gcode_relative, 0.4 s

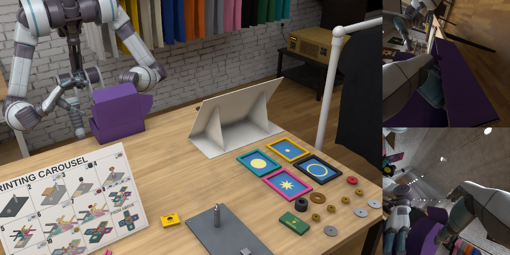R 626 -148 224, 44 87 -23, -13 32 94, 119, tips 21 -12 152, 30 129 154, 6 129 154. L 647 -6 26, 62 0 -79, -6 100 -5, 81, tips 23 -8 154, 32 -109 155, 6 -111 155. Base. Camera 2092 -443 907, -74 42 -52, 52 85 -4

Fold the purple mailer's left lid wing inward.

T1 G91 G1 X-22.5 Y0.5 Z1.3 A-15.5 B-3.1 C2.3 S90.7
T1 M100 (thumb) 0.2 6.4 0.0
T1 M100 (index) -0.1 -14.0 0.4
T1 M100 (middle) -0.2 -13.9 -0.3
T2 G91 G1 X-27.0 Y5.7 Z72.1 A0.1 B0.1 C-1.3 S87.7
T2 M100 (thumb) -6.3 9.5 -1.1
T2 M100 (index) -5.3 -8.3 -0.9
T2 M100 (middle) 0.0 -4.6 0.0
